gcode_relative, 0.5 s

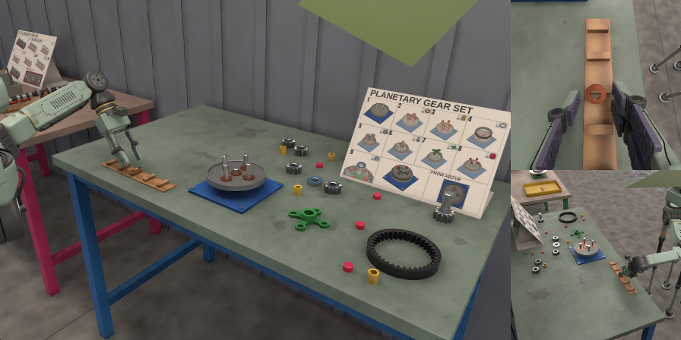R 765 178 54, -10 -56 -82, -98 17 0, 41. Base. Camera -124 -720 600, 80 42 -44, 47 -88 1

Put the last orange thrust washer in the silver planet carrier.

G91 G1 X-1.6 Y-10.3 Z-15.3 A1.0 B-0.3 C1.0 S41.3
